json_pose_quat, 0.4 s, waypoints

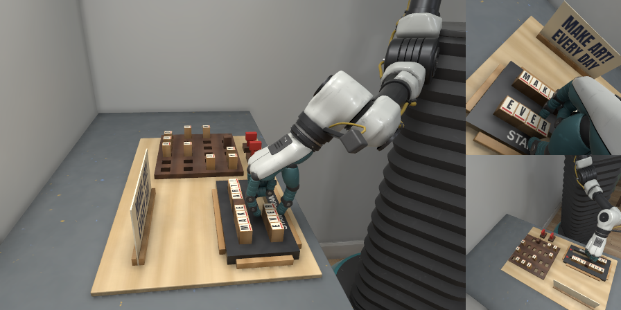R 556 -244 47, -1 0 -100, 71 -71 -1, 15, tips 15 26 124, 16 68 125, 7 43 69, -10 40 60, -22 41 54. Base. Camera 968 -14 387, -71 -54 -45, -62 79 3
{"arm": {"position": [0.556, -0.244, 0.047], "rotation": [0.003, -0.924, -0.382, 0.004], "gripper": 0.015, "thumb": [0.015, 0.026, 0.124], "index": [0.016, 0.068, 0.125], "middle": [0.007, 0.043, 0.069], "ring": [-0.010, 0.040, 0.060], "little": [-0.022, 0.041, 0.054]}, "base": [0.000, 0.000, 0.000]}

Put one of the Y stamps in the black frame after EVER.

{"arm": {"position": [0.553, -0.249, 0.076], "thumb": [0.015, 0.025, 0.124], "index": [0.015, 0.069, 0.125], "middle": [0.006, 0.043, 0.074], "ring": [-0.010, 0.040, 0.065], "little": [-0.022, 0.040, 0.058]}}
